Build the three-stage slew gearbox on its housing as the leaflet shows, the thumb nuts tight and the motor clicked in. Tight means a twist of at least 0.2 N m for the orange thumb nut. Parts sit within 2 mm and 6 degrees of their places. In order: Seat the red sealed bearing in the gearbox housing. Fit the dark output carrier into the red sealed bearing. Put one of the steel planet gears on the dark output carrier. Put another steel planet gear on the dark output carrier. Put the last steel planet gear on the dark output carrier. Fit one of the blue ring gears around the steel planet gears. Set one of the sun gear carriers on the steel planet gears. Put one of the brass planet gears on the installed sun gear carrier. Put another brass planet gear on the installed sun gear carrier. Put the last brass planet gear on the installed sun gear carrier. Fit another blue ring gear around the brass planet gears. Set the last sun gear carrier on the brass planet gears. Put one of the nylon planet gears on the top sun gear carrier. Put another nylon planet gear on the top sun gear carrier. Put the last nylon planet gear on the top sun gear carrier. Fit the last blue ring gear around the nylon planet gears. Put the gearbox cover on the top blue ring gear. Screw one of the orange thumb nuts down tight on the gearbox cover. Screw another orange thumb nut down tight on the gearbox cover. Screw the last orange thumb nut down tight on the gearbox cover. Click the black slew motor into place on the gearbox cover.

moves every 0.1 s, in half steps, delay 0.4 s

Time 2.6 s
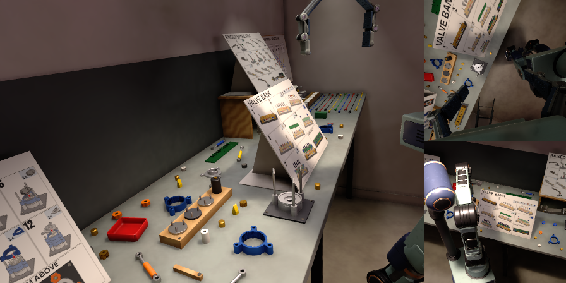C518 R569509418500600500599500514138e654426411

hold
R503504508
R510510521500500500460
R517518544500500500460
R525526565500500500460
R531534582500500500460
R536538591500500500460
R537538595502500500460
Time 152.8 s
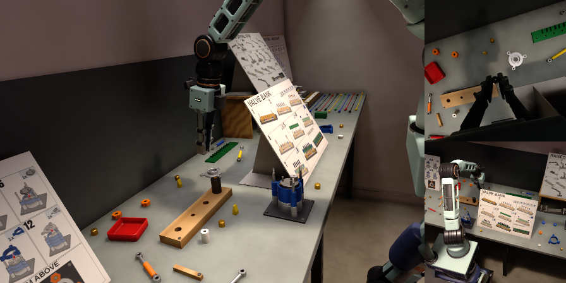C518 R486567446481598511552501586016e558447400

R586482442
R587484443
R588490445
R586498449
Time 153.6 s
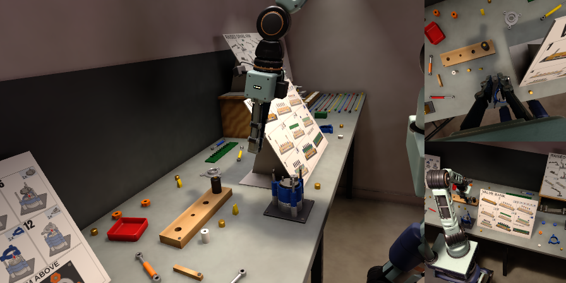C518 R522559417481598510552501586016e592429388

R500518500
hold
R500502500
hold
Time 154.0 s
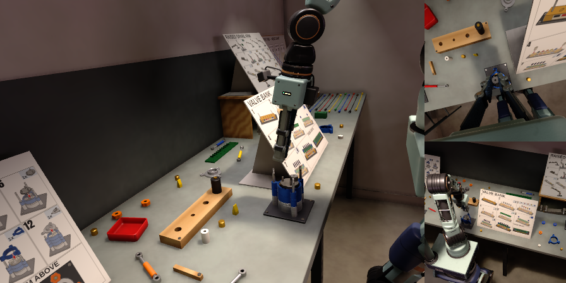C518 R533564410482598511552500586016e598427387

hold
hold
hold
R500514500
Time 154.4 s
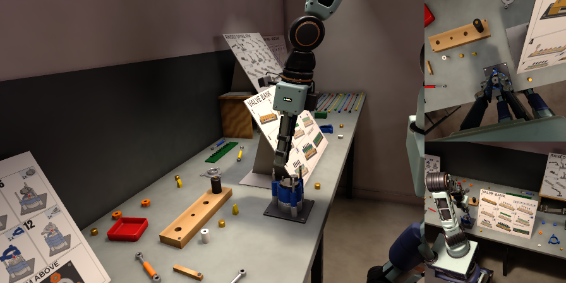C518 R533567410482598510552500586016e595428387

R501530502
R501536502
R501532502
R500526500
R499520498
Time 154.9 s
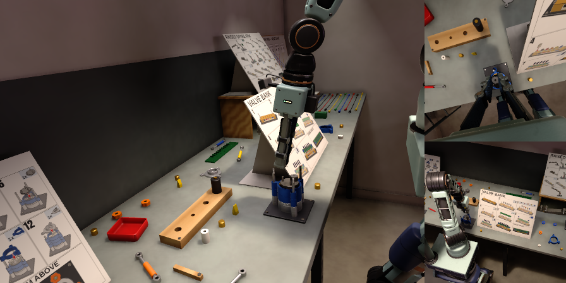C518 R534569410483598510552500586016e594428387

R500518500
R500518500
hold
hold
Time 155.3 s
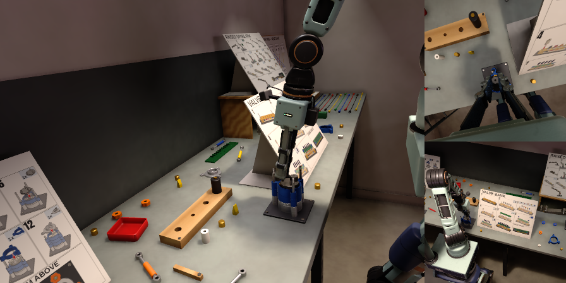C518 R533575410483598510552500586016e586431387

hold
R500502500500500500510
R500502500500500500509
hold
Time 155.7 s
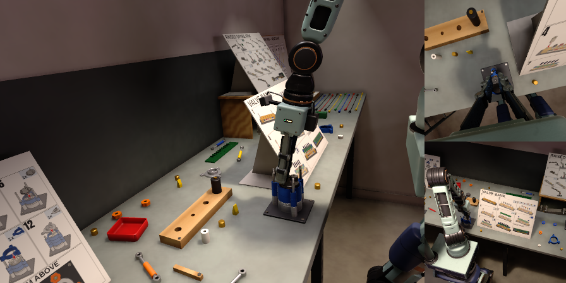C518 R533578411483598510552500586016e583432387

hold
hold
hold
R500486500
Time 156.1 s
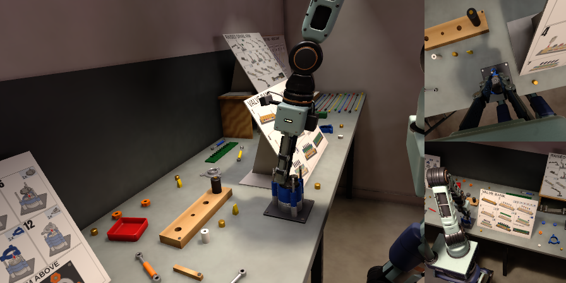C518 R533578411482598510552500586024e583432387

R499466498
R499436498500504500500
R501414502500506500504
R510402515499514498500
R523410533498522497500
R539434556498528497500
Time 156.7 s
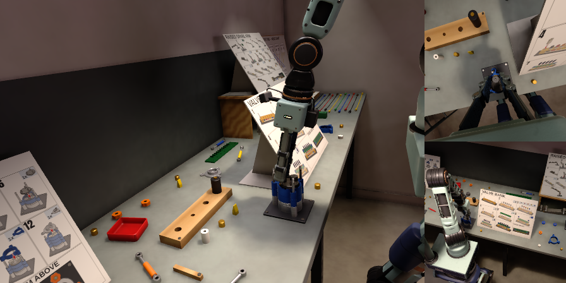C518 R533574410482598510552500586025e587430387

R556462578500532496500
R565490589500534496500
R566508591498536497500
R566516586498538497500
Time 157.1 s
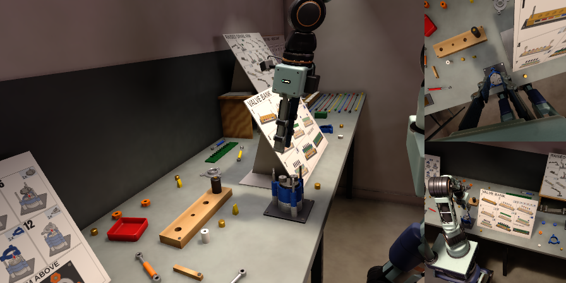C518 R536556413484598511560501580029e608426390

R562520581500538496500
R560522581500538496500
R557520580498538497500
R558520577499538498500
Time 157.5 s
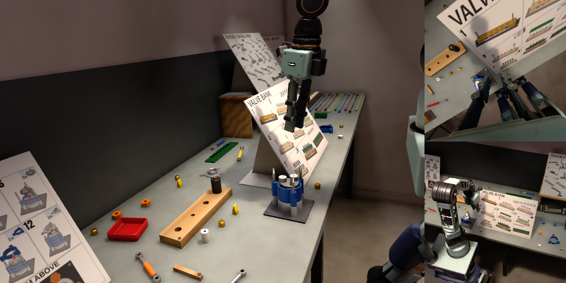C518 R548552431489599512578501563029e616426393

R555520574499536498500e437506509
R554520572498536497500e426512513
R552518571498538497500e427516522
R555520569497538499500e434520534
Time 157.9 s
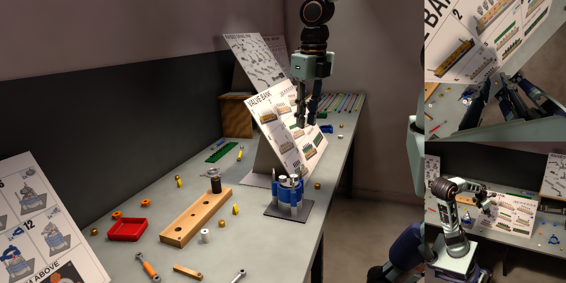C518 R561556447494599512592501539029e610426394

R555520569497536499500
R553518570497536499500
R553518570497538499500
R554520568497536499500
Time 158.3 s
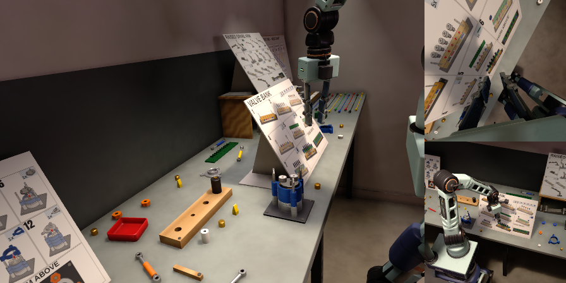C518 R572560463498599510599500513029e595429397

R555520569498536501500
R555520574498536501500
R557520576498536501500
R558522577497538502500
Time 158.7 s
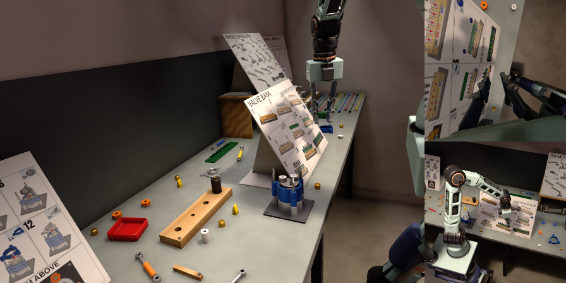C518 R584564478501600507599500485029e583434409

R561522580497538502500
R562524581499536503500
R564528583499532503500e510562584
R562538581499530503500
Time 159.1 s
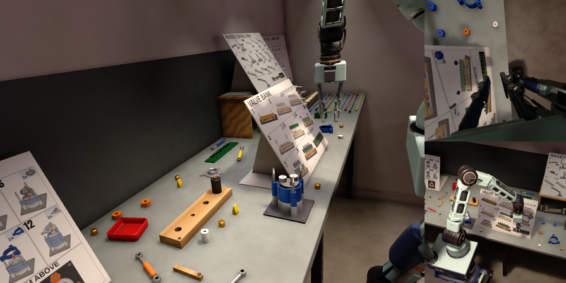C518 R596568494502600504591500459029e578443425

R557548576499528503500
R543558558501524502500
R530562540501518502500
R513552520503510501500
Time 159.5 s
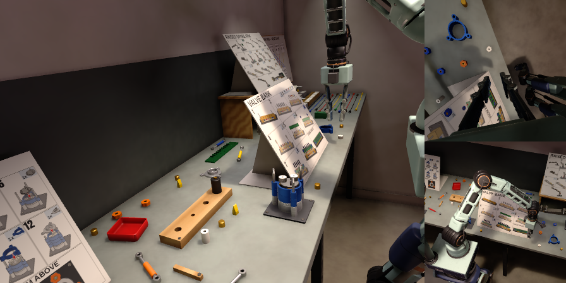C518 R609573511500600500577500436029e579456444

R504534507
R499516498502500499500
R499508498
hold
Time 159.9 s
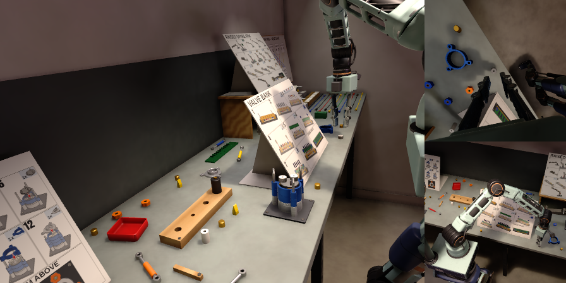C518 R619585524499600499564500423029e584470459

hold
hold
hold
hold
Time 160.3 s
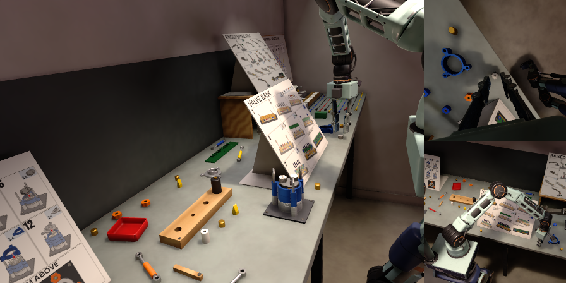C518 R620590525499600499562500422029e585473461

R501508502500504500500
R501516502500508500500
R500524500500506500500
R500526500
R502522499
R500514500
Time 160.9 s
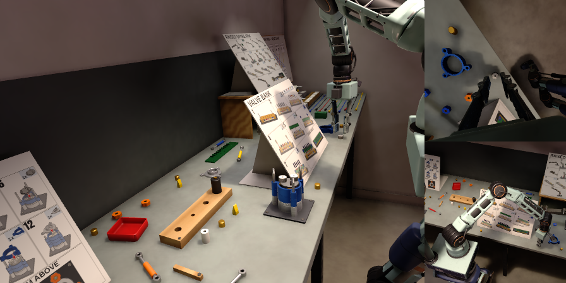C518 R620590525499600500562500421029e584473461

R499508498
hold
hold
R500500500500502500471
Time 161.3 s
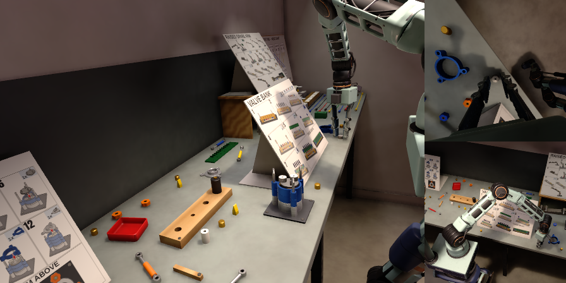C518 R620595525499600499560500420029e585476463

hold
hold
hold
hold
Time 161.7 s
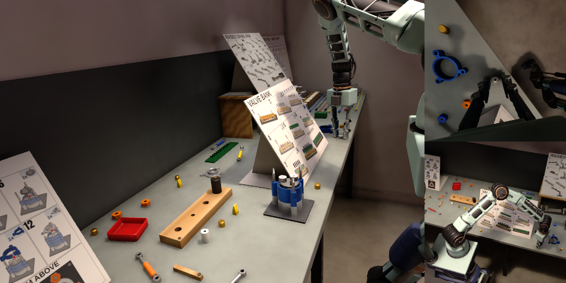C518 R620596525499600499560500420029e585477463

hold
R500484500
R500464500
R497436495500496500500
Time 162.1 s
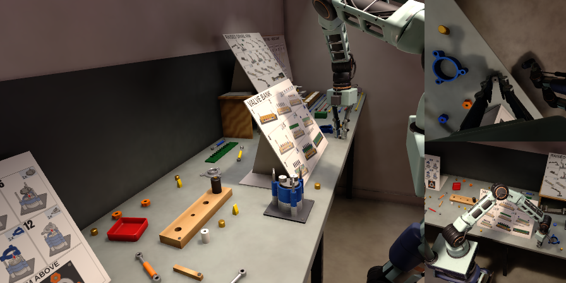C518 R620596525499600499559500419016e585477463

R490420485500494500500e488452465
R473420465500492500500
R457434439499488498500
R447450422499486498500
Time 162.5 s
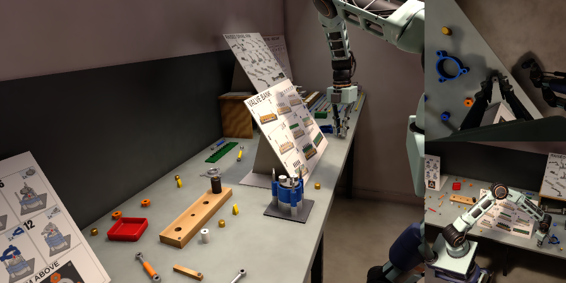C518 R619593525499600500559500419016e584475462

R442466414497484499500
R439478413497482499500
R438482412497482499500
R439484410497480499500
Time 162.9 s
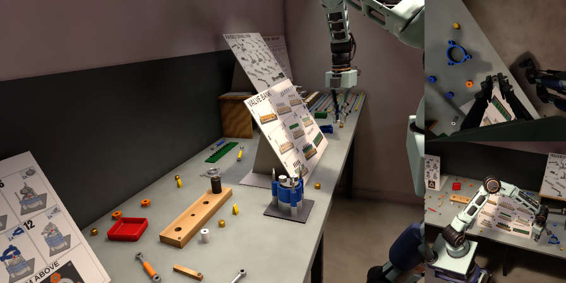C518 R614577518499600501564501423016e580461451

R438486412497480499500e491458421
R438486412497480499500e497462419
R438486412497478499500e507462420
R437484410498476501500e516464419
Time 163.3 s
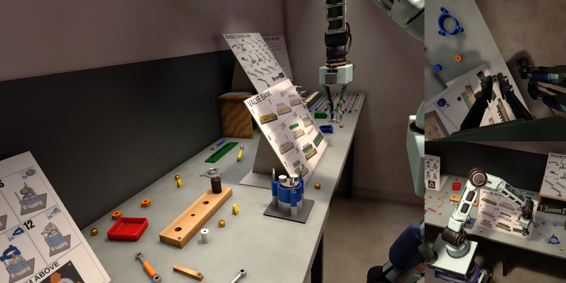C518 R601571499500600501573501432016e576448433

R438484412498478501500e522466425
R438486412497478499500e529470430
R439486413497478499500e537474435
R437486410498478501500e543476440
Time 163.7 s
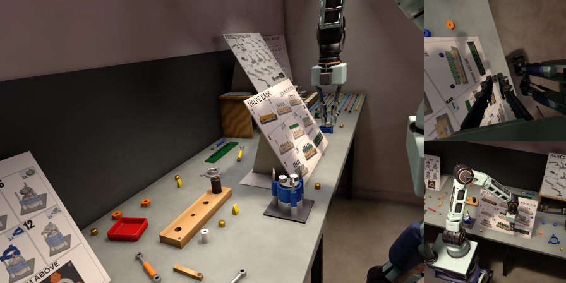C518 R588568479500600500583500444016e576439415

R437486410498478501500e548478451
R438486412498478501500
R437486410498478501500
R437484410498480501500
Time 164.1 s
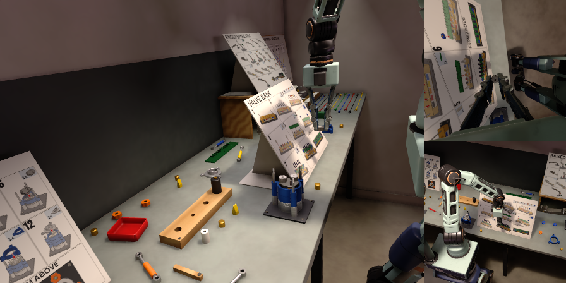C518 R575565460500600500591500459016e583433399

R437484410498482501500
R436486408497482499500
R437488410498482501500
R437494410497484502500
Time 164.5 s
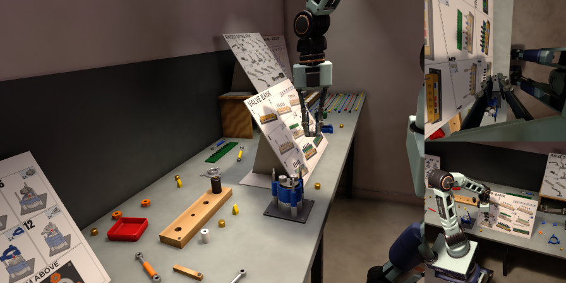C518 R561562441500600500597499475016e594428390

R439502410497486502500
R449518426498490501500
R461530444498492501500
R479534471
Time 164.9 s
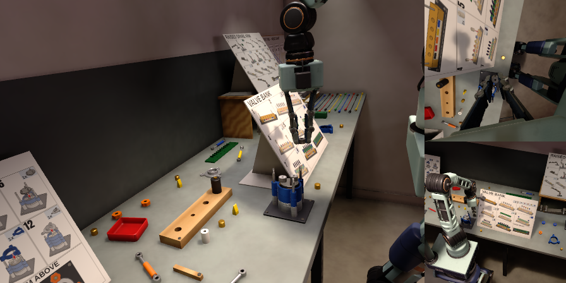C518 R548559421501600500599499488016e599427387

R492530491498498501500
R500518500
R501508502
hold
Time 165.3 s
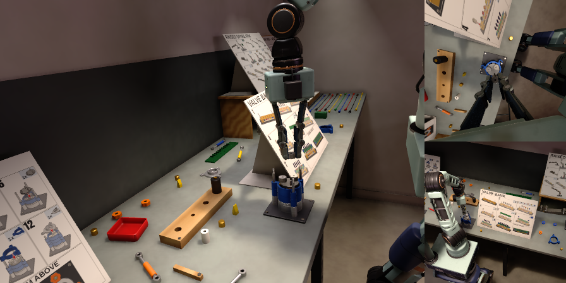C518 R537562405501600500600499497016e592429380

R501502502
hold
hold
hold
